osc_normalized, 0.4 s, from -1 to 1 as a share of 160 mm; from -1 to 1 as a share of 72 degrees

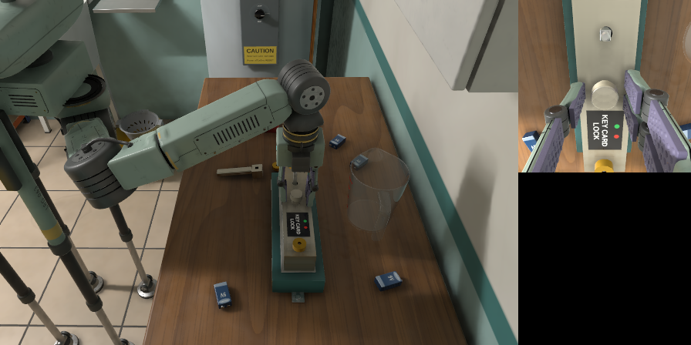R 739 -176 121, 0 0 -100, 100 9 0, 39. Base. Camera 730 -742 702, -9 73 -68, 99 10 -2

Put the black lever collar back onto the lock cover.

[0.003, 0.000, 0.044, 0.000, 0.000, 0.000, 0.33, 0.000, 0.000, 0.000]
